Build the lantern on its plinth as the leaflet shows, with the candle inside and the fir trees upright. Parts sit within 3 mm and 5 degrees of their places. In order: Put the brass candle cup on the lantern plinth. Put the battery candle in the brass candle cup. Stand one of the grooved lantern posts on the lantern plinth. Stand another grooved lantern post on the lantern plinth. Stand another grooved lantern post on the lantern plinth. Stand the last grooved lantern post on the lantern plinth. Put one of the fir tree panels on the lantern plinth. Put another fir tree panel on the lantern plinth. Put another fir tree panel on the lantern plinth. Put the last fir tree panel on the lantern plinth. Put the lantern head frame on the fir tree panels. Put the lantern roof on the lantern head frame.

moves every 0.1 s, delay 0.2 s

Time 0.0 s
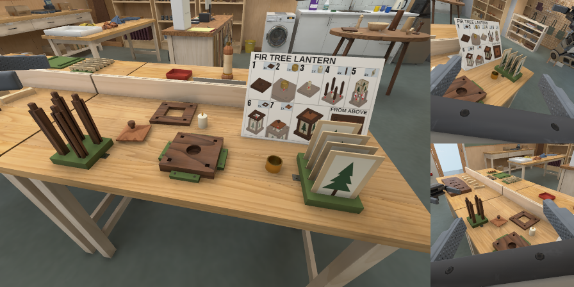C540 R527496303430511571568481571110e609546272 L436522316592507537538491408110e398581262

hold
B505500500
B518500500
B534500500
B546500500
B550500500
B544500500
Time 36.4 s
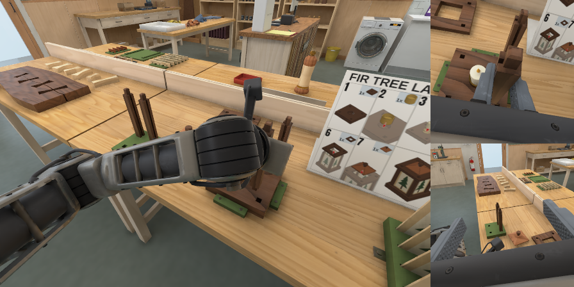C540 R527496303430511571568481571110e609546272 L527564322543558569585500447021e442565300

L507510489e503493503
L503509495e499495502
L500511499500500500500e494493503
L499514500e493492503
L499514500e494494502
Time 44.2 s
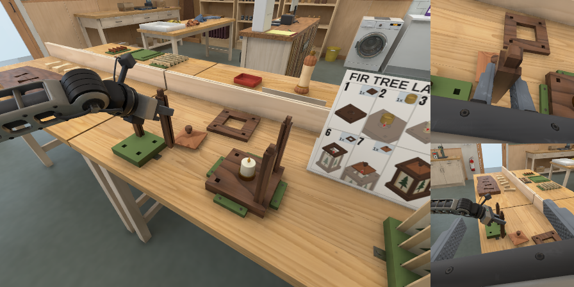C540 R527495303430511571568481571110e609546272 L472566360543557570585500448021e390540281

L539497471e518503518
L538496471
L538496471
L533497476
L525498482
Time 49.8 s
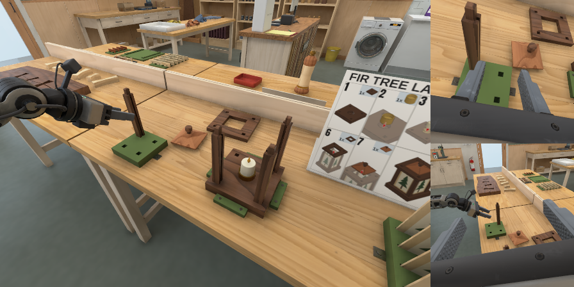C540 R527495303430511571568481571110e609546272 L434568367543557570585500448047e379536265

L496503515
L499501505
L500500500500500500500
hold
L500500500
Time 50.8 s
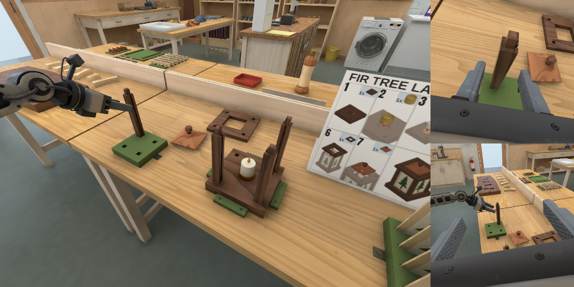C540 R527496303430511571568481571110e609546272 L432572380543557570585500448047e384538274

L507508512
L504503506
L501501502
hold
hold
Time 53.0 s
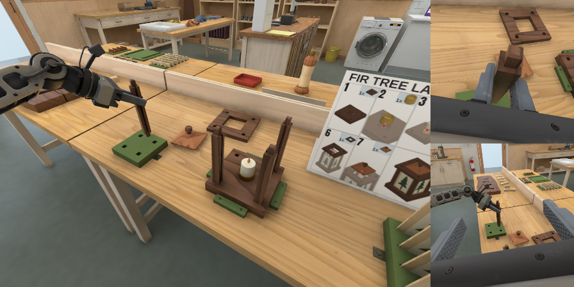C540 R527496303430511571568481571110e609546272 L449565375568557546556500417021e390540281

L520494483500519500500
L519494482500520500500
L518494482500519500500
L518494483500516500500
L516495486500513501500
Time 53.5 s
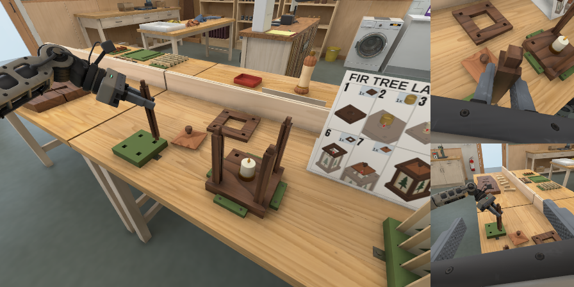C540 R527496303430511571568481571110e609546272 L459562365580557519523500403021e395541286

L509497492500508501500
L503499497
hold
hold
B500500499
B500500491
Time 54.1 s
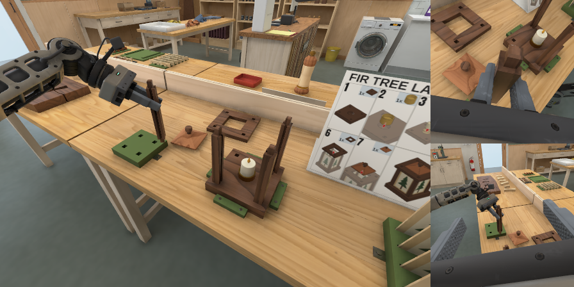C540 R527496303430511571568481571110e609546272 L464561361581558509510500401021e397541289

B500500476
R501500500 L502500500 B500500459
R502500500 B500500445
B500500437
L501500500 B500500434
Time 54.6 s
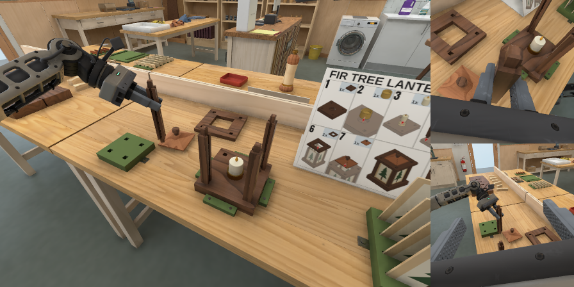C540 R527496303430511571568481571110e608546274 L464561361581558509510500401021e396541286

R500500499 B500500436
B500500444
L499499500 B500500456
B499500471
L498500500 B499500488
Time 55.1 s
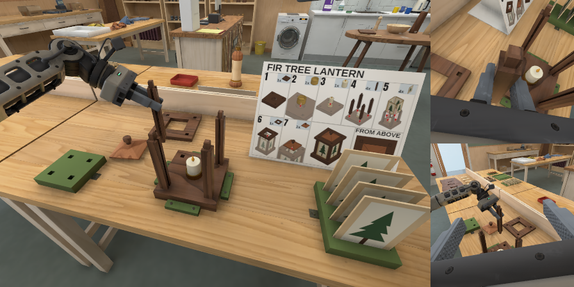C540 R527496303430511571568481571110e609547272 L464561361581558509510500401021e397541289

R498500500 L497500500
L498500500
hold
hold
hold
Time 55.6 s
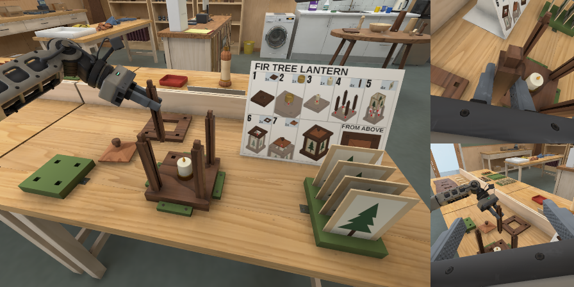C540 R527496303430511571568481571110e609546272 L464561361581558509510500401021e397541289

hold
L507502497500504500500
L515505495500509500500
L519506493500514500500
L519506492500517500500
L518505493500515500500
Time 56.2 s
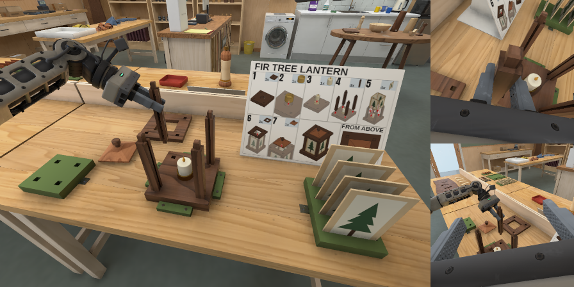C540 R527496303430511571568481571110e609546272 L468562360582558501501500400021e402542292

L516505494500512500500
L510503496
L503501499500502500500
hold
hold
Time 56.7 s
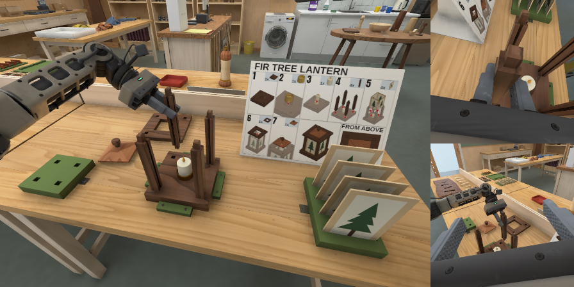C540 R527496303430511571568481571110e609546272 L475564357580558484481500402021e409542297

L494505492
L488510486
L489511489
L496509496
L500511500
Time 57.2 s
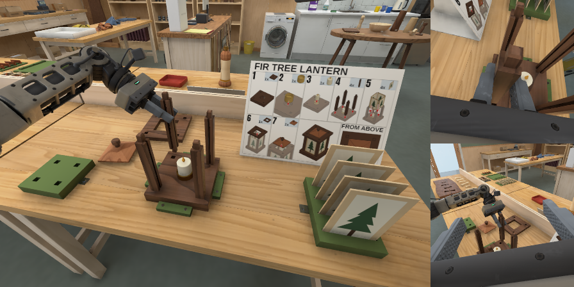C540 R527496303430511571568481571110e609546272 L472568353580558484480500402021e405544294

L500514500
L500514500
L500512500
L500506500
L500502500
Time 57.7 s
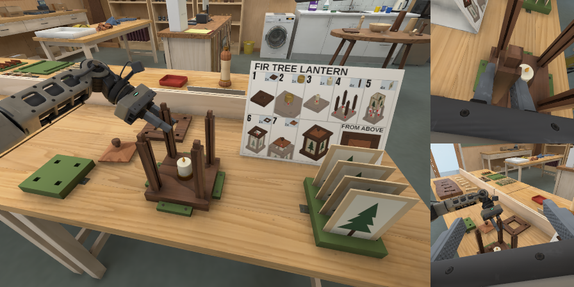C540 R527496303430511571568481571110e609546272 L472574353580557484480500402021e405547293

hold
hold
L500501500500500500526
hold
hold
hold
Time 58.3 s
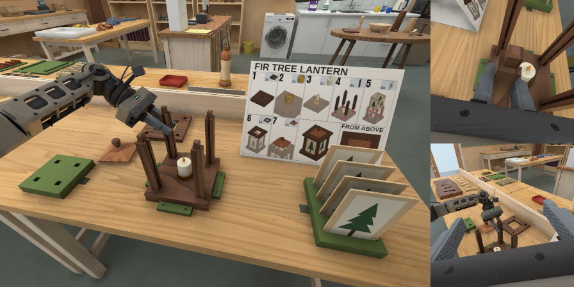C540 R527496303430511571568481571110e609546272 L472575353580557484480500402039e405547293

hold
hold
L493496502
L486491503
L479486504
L476482505500500500475
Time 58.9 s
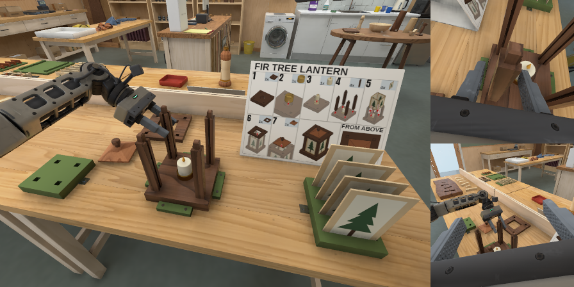C540 R527496303430511571568481571110e609546272 L469573353580557484480500402047e404546293

L479475504
L487468502
L500463499
L513462496
L529468493
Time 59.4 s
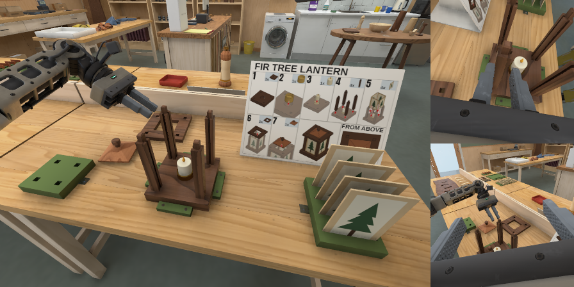C540 R527496303430511571568481571110e609546272 L462556355580557484481500402022e403539294

L541476491
L547486490e509494507
L549494490
L551500490
L551503490
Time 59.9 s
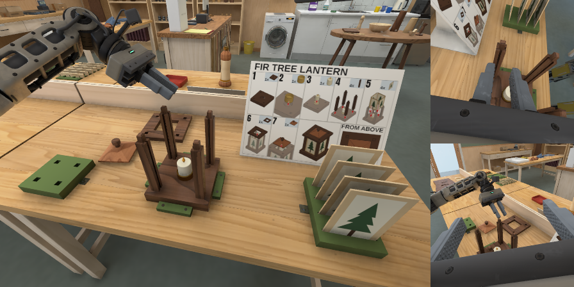C540 R527496303430511571568481571110e609547272 L482548350580558484480500402022e407536297

L550504490
L549505489500500501500
L550507489
L550507490501500501500
L549508490501500501500
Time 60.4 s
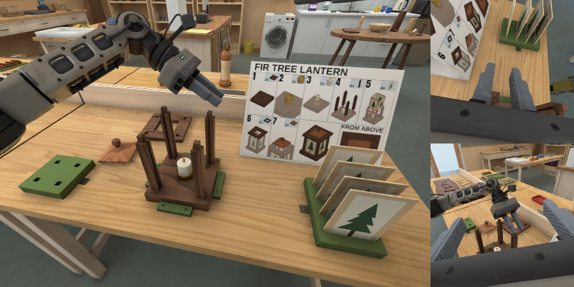C540 R527496303430511571568481571110e609547272 L512550344579559484480500402022e419537302

L549508489500500502500
L549508489500500502500e532493508
L549508489e532493506
L549507489501499501500e536496505
L549507489501499502500e540498503
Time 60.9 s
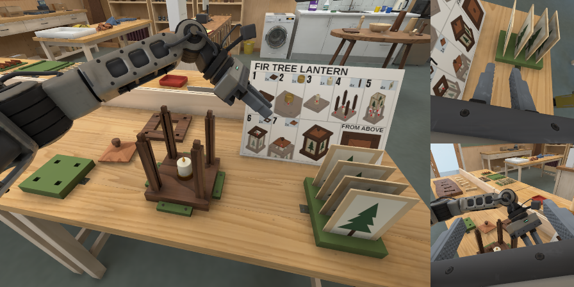C540 R527495303430511571568481571110e609546272 L537554338578561484480500402022e436535307

L549507487e541496501
L549506487500500502500e542496497
L548504486
L546505485501500501500
L538506487
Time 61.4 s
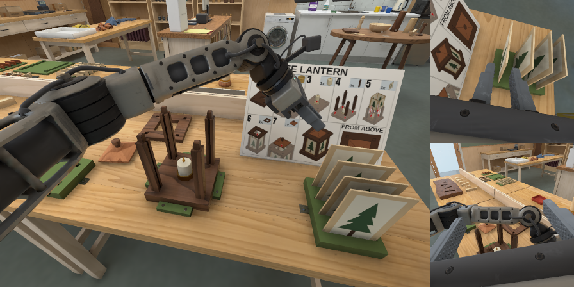C540 R527496303430511571568481571110e609546272 L566558330575564484480499402022e459533306

L527508490
L514506495
hold
hold
hold
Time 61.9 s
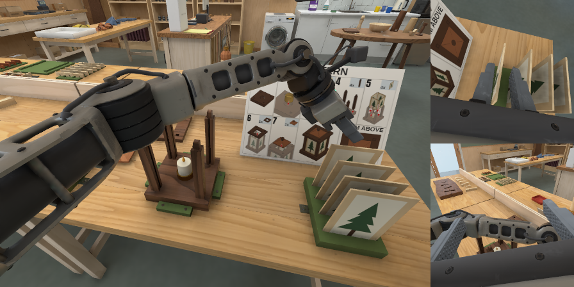C540 R527496303430511571568481571110e609546272 L576560327575564485480500402022e470533303

hold
L504510499
L509520497
L511523496
L510519497
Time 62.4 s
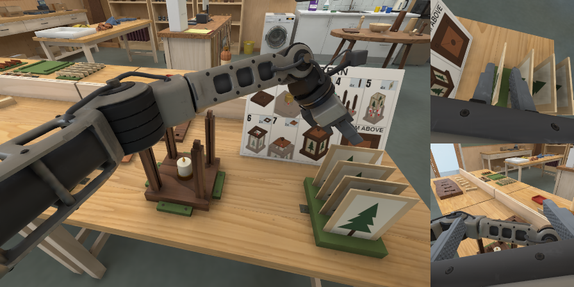C540 R527496303430511571568481571110e609546272 L578564326575564485480500402022e472536303

L507512499
L503507499
L501502500
hold
hold
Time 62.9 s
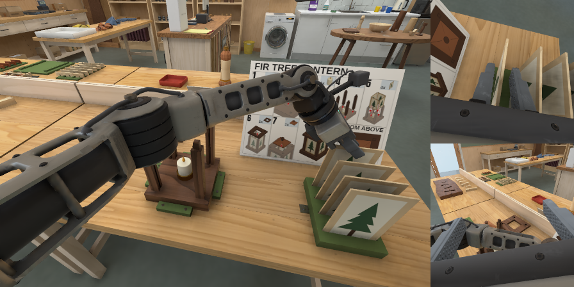C540 R527496303430511571568481571110e609546272 L581570325575564485480500402022e475539301

L500500500500499501478
hold
L500500500500500500500
hold
hold
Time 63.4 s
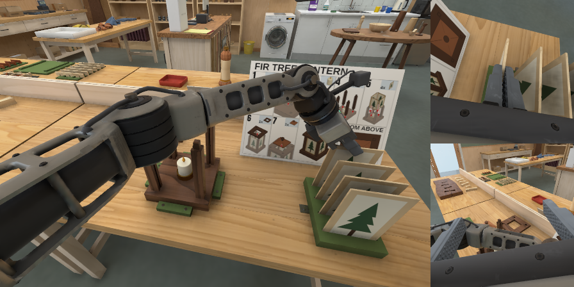C540 R527496303430511571568481571110e609546272 L581570325575564485481500402003e475538301

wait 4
L500500502
hold
hold
hold
L500487501
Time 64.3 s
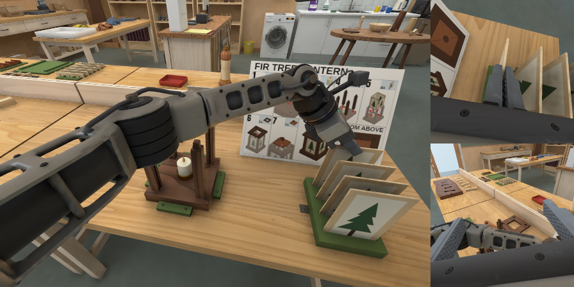C540 R527496303430511571568481571110e609546272 L581570325575564484480499402003e476539301

L498473501
L488469503
L476472504
L465474506
L459475507
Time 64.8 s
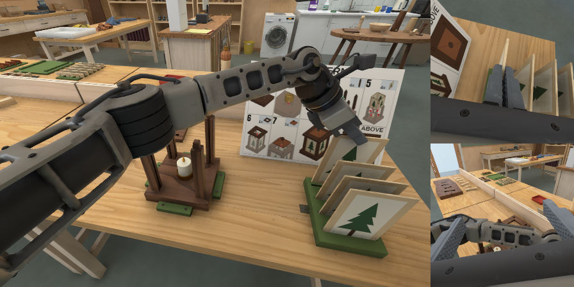C540 R527496303430511571568481571110e609546272 L577560326575565486481500402003e470532303

L456475507
L456476507
L455477507
L455477507
L455478506
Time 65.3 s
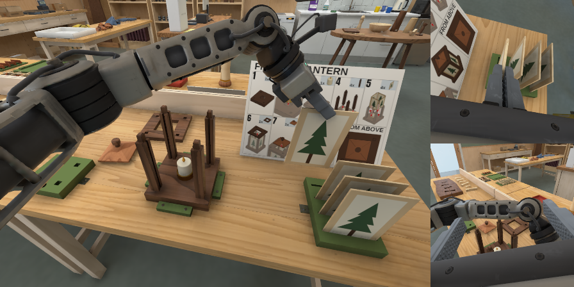C540 R527496303430511571568481571110e609546272 L555547330575564486481500402003e448528307

L455478506
L455478506
L454478505
L454478505
L455477505
